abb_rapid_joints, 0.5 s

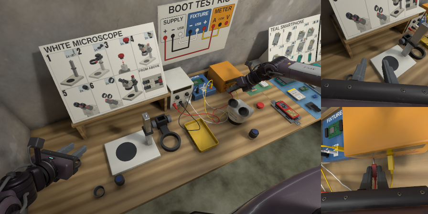R joints 91 57 -120 60 -31 32 -65, 641 -421 48, 42 38 -82, 0 -91 -42, 10. L joints 82 106 -85 120 -34 18 -103, 488 360 230, 66 -47 -59, -58 -82 0, 35. Torso joints 704. Base. Camera 129 204 762, 60 -24 -77, -38 -92 -1
T_ROB_R: MoveAbsJ [91.1,57.2,-120.5,60.3,-30.9,32.1,-64.6], vmax, fine, tool0;
T_ROB_R: g_MoveTo 9.8;
T_ROB_L: MoveAbsJ [82.1,106.0,-84.9,119.7,-34.3,17.6,-102.6], vmax, fine, tool0;
T_ROB_L: g_MoveTo 34.6;
Set_torso [704.0];
Set_base [0.0,0.0,0.0];

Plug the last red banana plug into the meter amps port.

T_ROB_R: MoveAbsJ [90.1,54.3,-120.3,56.2,-30.7,34.0,-64.3], vmax, fine, tool0;
T_ROB_R: g_MoveTo 0.0;
T_ROB_L: MoveAbsJ [82.1,105.9,-84.9,119.5,-34.4,17.6,-102.6], vmax, fine, tool0;
